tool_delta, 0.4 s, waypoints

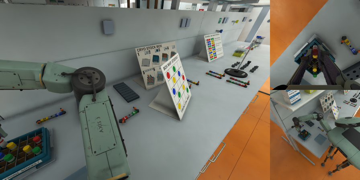R -486 340 208, 0 100 0, 16 0 99, 16. Base. Camera 453, 0 57 82, 100 0 0

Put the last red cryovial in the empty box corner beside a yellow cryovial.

R501500531500500500495 B500500500
